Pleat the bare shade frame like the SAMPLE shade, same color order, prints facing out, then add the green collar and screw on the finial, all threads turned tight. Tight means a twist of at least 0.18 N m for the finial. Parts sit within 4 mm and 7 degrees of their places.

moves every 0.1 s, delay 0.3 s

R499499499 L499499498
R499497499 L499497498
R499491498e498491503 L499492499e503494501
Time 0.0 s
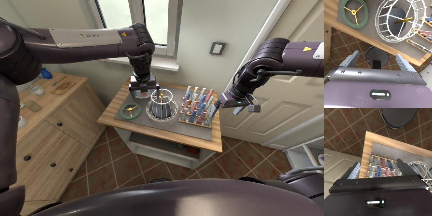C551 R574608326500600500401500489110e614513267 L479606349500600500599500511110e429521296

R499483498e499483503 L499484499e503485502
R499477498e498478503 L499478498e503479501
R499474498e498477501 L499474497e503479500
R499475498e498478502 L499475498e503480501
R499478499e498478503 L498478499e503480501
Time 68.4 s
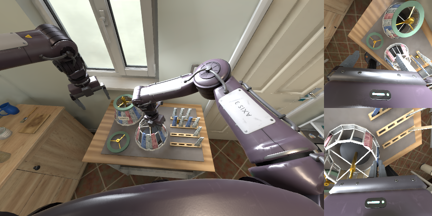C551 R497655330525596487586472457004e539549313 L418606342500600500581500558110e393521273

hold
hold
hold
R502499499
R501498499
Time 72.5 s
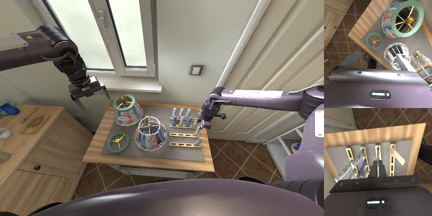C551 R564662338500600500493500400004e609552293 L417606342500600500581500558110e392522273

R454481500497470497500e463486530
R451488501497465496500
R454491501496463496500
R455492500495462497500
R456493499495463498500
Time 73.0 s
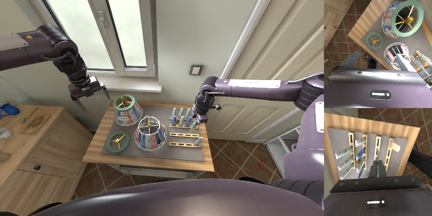C551 R548649339504600498528497404004e596544304 L417605342500600500581500558110e391521273

R456494499494463498500
R457494499494463498500
R456495500493465499500e444494509
R457495500493468499500
R463496499495476499500
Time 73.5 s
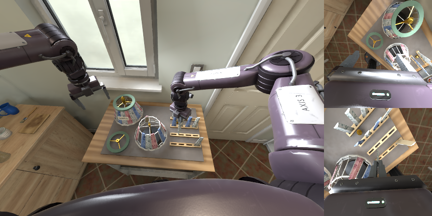C551 R523645339513599493584486447004e570541314 L417605342500600500581500558110e392521273

R469498498497485500500
R478501498498492501500
R486504497499496501500
R495509498
R502513499
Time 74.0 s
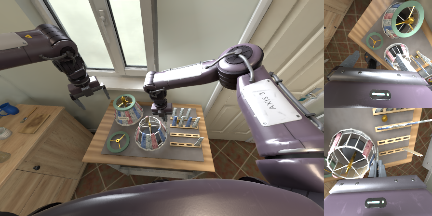C551 R503644339518598491598481491004e548541314 L417606342500600500581500558110e393521273

R504513499
R504510499
hold
hold
R501499498
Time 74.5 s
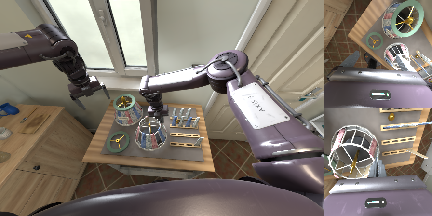C551 R501649339518598491598481493004e546545315 L417605342500600500581500558110e392521273

hold
hold
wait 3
R502502498500500499500
R503504498
R503505500
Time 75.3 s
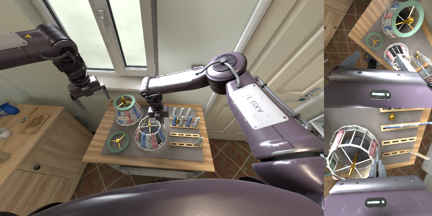C551 R501650339518598491598481493004e546545315 L417605342500600500581500558110e392521273

R503504502501500500500
R501504497503499499500
R498505491506499497500
R495506491505499494500
R494505494503499493500
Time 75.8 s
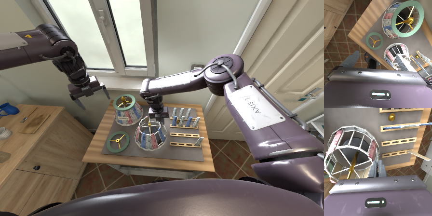C551 R501653339520598492598480494004e545546315 L417605342500600500581500558110e392521273

R496503497501500495500
hold
hold
hold
R502499499500500501516
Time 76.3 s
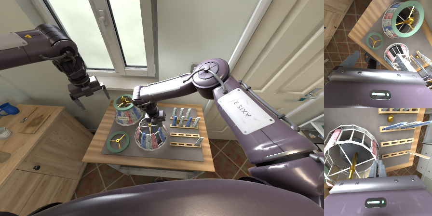C551 R499655337529596498596471493004e537549313 L418606342500600500581500558110e393521273

hold
hold
hold
hold
hold
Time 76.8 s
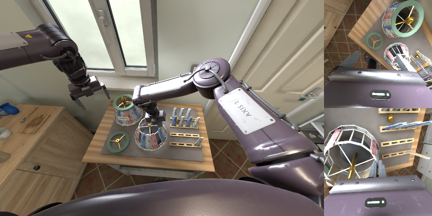C551 R499655337528596497596472493015e537548313 L417605342500600500581500558110e392521273

R501498498
R500492499
R499484500
R509480503501503500500
R522480507502507501500
R538486512505517503500e538487505
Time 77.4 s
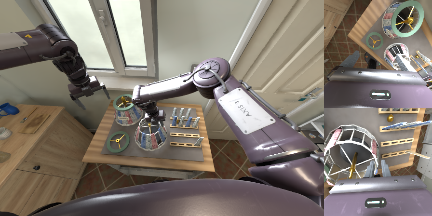C551 R498653337528596498596472493020e537547313 L417605342500600500581500558110e392521273

R550493515508528505500
R552499514508534506500
R549502513508536506500
R547504512507537506500
R544505511506537506500
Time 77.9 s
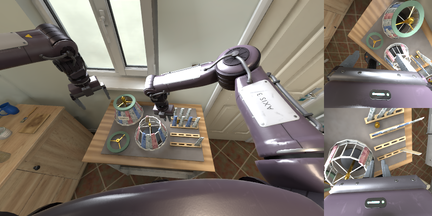C551 R516646343522598499590479460020e562541315 L418605342500600500581500558110e393521273

R545507511505536506500
R545509511504536506500
R546511511504537506500e534510485
R547513510503535506500
R543513509501526505500
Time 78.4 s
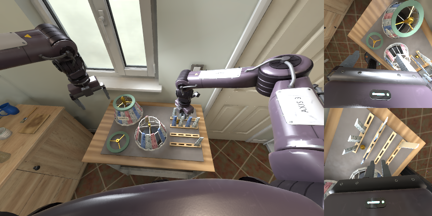C551 R541649351509600499543495410020e588547308 L417605342500600500581500558110e392521273

R537515507500516503500
R525516505501508501500
R514517503501503500500
R506516501500501500500
R501514499
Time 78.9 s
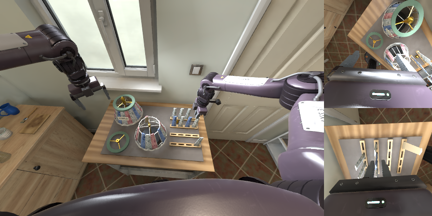C551 R563657356500600500495500400020e599552302 L417605342500600500581500558110e391521273

R499508498
hold
hold
hold
hold
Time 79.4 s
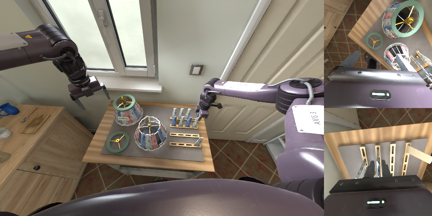C551 R565665357500600500493500400020e599556302 L417606342500600500581500558110e392521273

R499499499
hold
R499499498
hold
hold
R500499499
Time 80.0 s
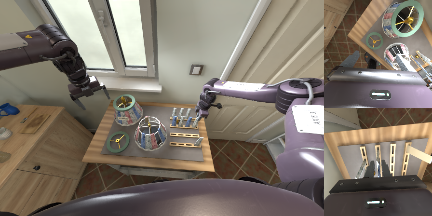C551 R565664357500600500493500400020e599556302 L417606342500600500581500558110e392521273

R500499499500500500480
hold
hold
hold
hold
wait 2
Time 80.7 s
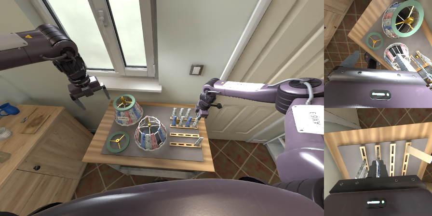C551 R565664357500600500493500400005e599556302 L417606342500600500581500558110e392521273

R500498499
R500493499
R500486498
R500476500501499500500
R499465503500497500500e500482501
R496455507500491500500e496477502
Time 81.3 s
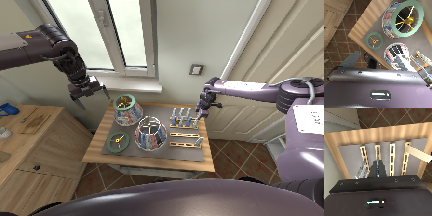C551 R565662357500600500493500400004e599554302 L417606342500600500581500558110e392521273

R492448512501480499500e490474505
R488448513501471498500
R484454512502466498500
R481463509502463498500
R477469507502462497500
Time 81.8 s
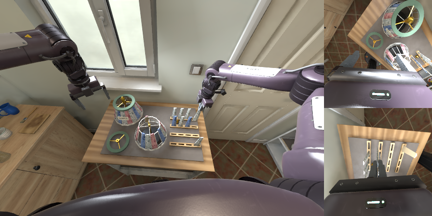C551 R562637362501600502522501402004e598541302 L417605342500600500581500558110e391521273

R474474506501462497500
R470479504501463497500e474483509
R466485502501463497500e472484509
R463490499501463497500
R462495498501463496500
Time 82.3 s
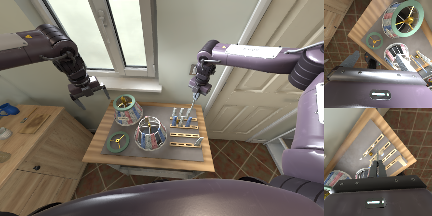C551 R548621367503600506581501441004e589531305 L417605342500600500581500558110e392521273

R462500497501462496500
R463503495501462496500
R463506494500463496500
R464508493500463495500
R464511493500463494500e463498504
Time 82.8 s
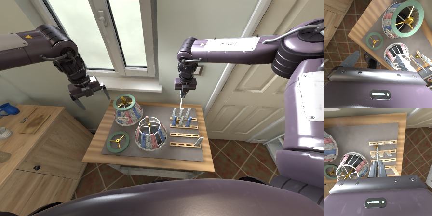C551 R528619366505599510599494509004e575526309 L417606342500600500581500558110e392521273

R465512493500463494500
R465513492500463494500e467509505
R465515491500463494500e468512505
R464518491500464494500
R463520490499466494500e461514500
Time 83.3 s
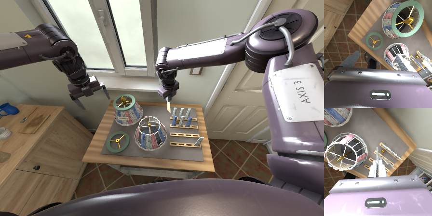C551 R507625363508599514567484572004e557526311 L417605342500600500581500558110e392521273

R461523490499470495500e461523500
R464523491500478496500e465528500
R472520493500487497500e472528499
R480517495500493499500e480526499
R487515497500497500500e485525499
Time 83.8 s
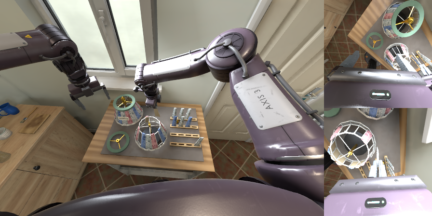C551 R486638358509598518514481597004e538535311 L417605342500600500581500558110e392521273

R494514499e489521499
R499514500e492518499
R501513501e496519500
R502511501e496514500
R502507500500499500500e495507499
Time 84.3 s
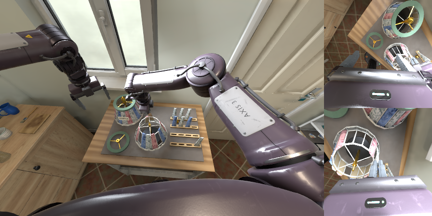C551 R479647358509598518507481598004e531546311 L418606342500600500581500558110e392521273

Re496505499
hold
hold
hold
hold
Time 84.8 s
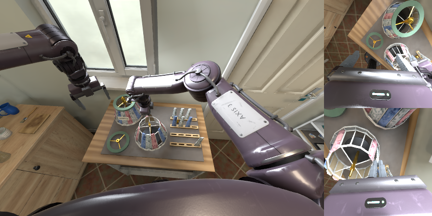C551 R479650358509598518506481598004e531549311 L418605342500600500581500558110e392521273

hold
R504500499
hold
hold
hold
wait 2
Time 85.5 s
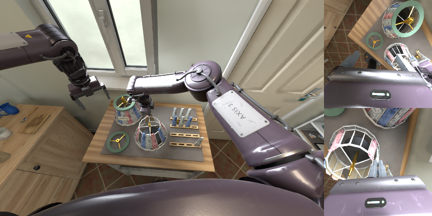C551 R479650359509598518507481598004e531549311 L418605342500600500581500558110e392521273

hold
R502499498501500500500
R503500498
R503501499
R502503499
R499504500
R498504500
R504504498502500503500
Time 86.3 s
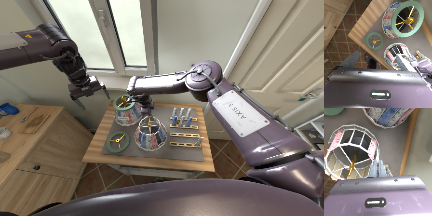C551 R480651359509598519507480598004e531550311 L418605342500600500581500558110e392521273

R510505495504499506500
R510505493506499505500
R507505491507499503500
R503503493
hold
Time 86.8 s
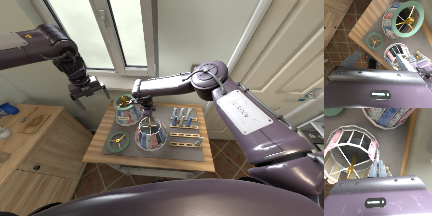C551 R482654357503597524507476597004e539550313 L418605342500600500581500558110e392521273

hold
hold
R502499499500500500516
hold
hold
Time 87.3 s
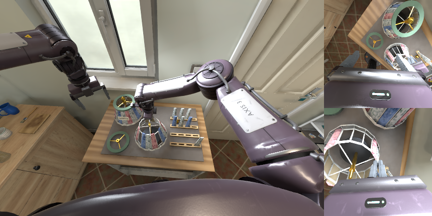C551 R482655356503596528507472596004e540550314 L417606342500600500581500558110e393521273

hold
hold
hold
R501499498
R501493496
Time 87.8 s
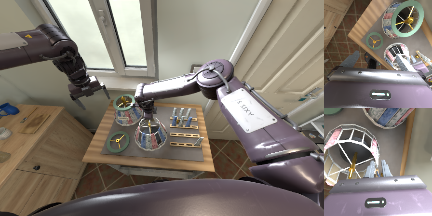C551 R482655356502596528507472596020e540550314 L417605342500600500581500558110e392521273

R503487496
R510486499
R520489504499500500500
R534496512495500501500
R545502520492500501500
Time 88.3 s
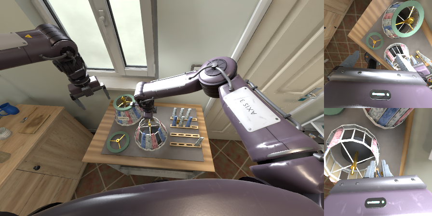C551 R484651356503596528507472596020e543547314 L418605342500600500581500558110e392521273

R551506524490500501500
R553508525488500501500
R549508524489500501500
R544508523490500501500
R537508520493500501500e495523501
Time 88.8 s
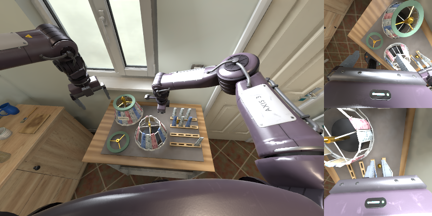C551 R507653367501599512507488599020e556547315 L417605342500600500581500558110e392521273

R529508517496500500500e490526500
R521513510498500500500e486524500
R511516505499500500500e484521498
R505515501
R501513498
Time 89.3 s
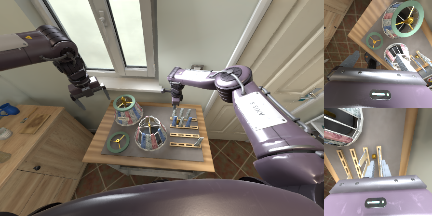C551 R525659377500600500507500600020e556557315 L417606341500600500581500558110e392522272

R501506498
R501502497
hold
hold
hold
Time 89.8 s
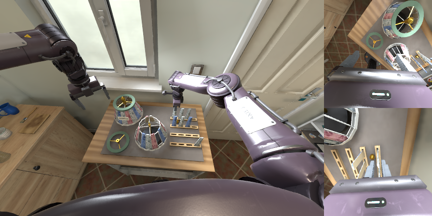C551 R526664378500600500507500600020e553561315 L417605342500600500581500558110e392521272

hold
R502499496
hold
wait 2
R501499498500500500480
hold
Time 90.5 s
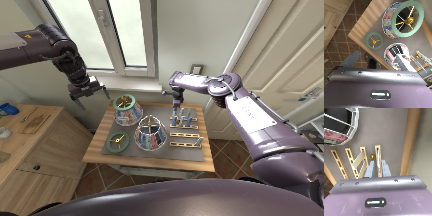C551 R526664378500600500507500600020e553561315 L417605342500600500581500558110e392521272

R501499497
hold
hold
hold
hold
R502498497
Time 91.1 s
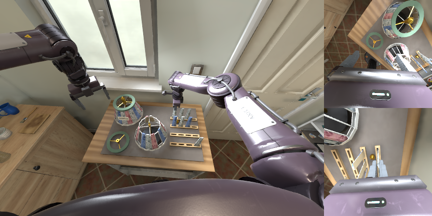C551 R526664378500600500507500600005e553561315 L417605342500600500581500558110e392521272

R502493497
R501485497
R500474497
R499464497500501500500
R492453497500505501500
